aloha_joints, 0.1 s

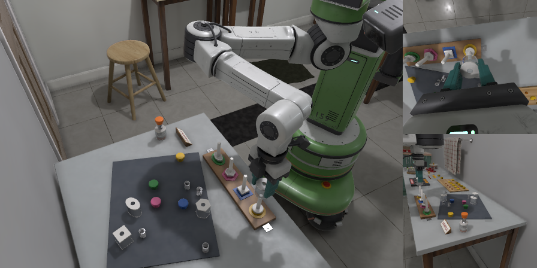R joints 48 96 -91 134 94 -86 103, 733 70 136, 0 0 -100, 30 95 0, 39. Torso joints 285. Base. Camera 1213 256 802, -55 -46 -70, -64 77 1
[0.837, 1.668, -1.581, 2.331, 1.633, -1.495, 1.800, 0.41, 0.285, 0.000, 0.000, 0.000]

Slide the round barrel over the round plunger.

[0.836, 1.658, -1.597, 2.331, 1.616, -1.491, 1.800, 0.36, 0.285, 0.000, 0.000, 0.000]
